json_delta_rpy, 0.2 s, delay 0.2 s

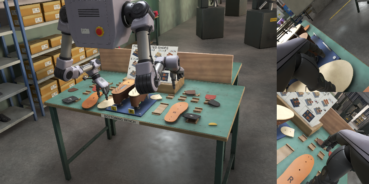R 306 -290 220, 16 0 -99, 97 18 16, 83, tips 15 -2 125, 25 96 126, 5 96 125, -11 40 66, -27 38 59. L 255 240 69, -2 -4 -100, 19 98 -4, 49, tips 15 -4 126, 24 -91 127, 5 -43 74, -11 -40 65, -27 -38 59. Base. Camera -1135 -812 837, 80 44 -40, 45 -89 -7

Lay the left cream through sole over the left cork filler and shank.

{"left": {"position": {"x": -1.4, "y": 1.0, "z": -3.0}, "grip": 0.63, "thumb": {"thumb_x": -0.1, "thumb_y": 2.9, "thumb_z": 0.1}, "index": {"index_x": 0.0, "index_y": -1.9, "index_z": 0.0}}}
